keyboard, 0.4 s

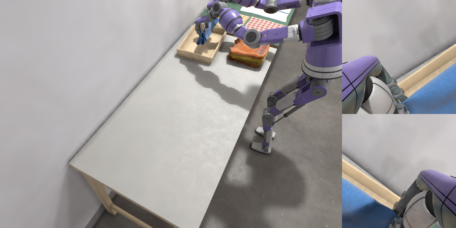R 287 910 1634, 0 100 0, -91 0 42, 4, tips 15 31 124, 22 50 126, 4 50 127, -13 48 122. L 199 910 1440, 0 100 0, 91 0 -42, 4, tips 16 -30 125, 22 -49 125, 4 -48 125, -12 -48 122. Base. Camera 1091, 0 78 63, 100 0 0

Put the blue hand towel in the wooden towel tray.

R> a5 f40 w4 q1 x4 L> a4 f40 w3 q1 x4
